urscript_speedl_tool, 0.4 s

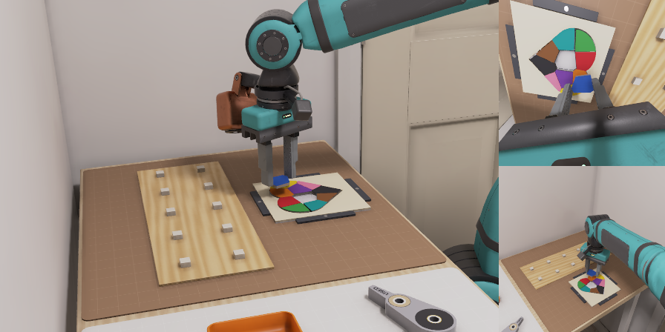R 29 418 1032, -1 100 1, -79 0 -61, 38. Camera 457, -2 36 93, 100 5 0

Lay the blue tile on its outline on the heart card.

speedl(in_tool([0.054, -0.034, 0.011, -0.01, 0.01, 0.22]), a=5)
rq_move(173)
